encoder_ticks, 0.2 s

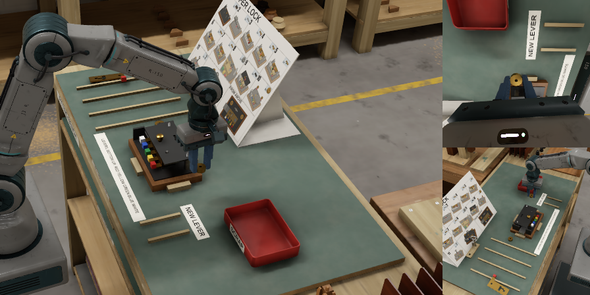R joints 13 15 0 102 0 62 -107, 511 -108 989, 0 0 -100, -100 -6 0, 25. Torso joints 437. Base. Camera -87 -1337 2104, 37 70 -61, 90 -43 6
2197,2224,2044,3214,2048,2757,833,25,437,0,0,2048

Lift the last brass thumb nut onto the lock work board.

2177,2256,2008,3254,2063,2685,816,16,437,0,0,2048
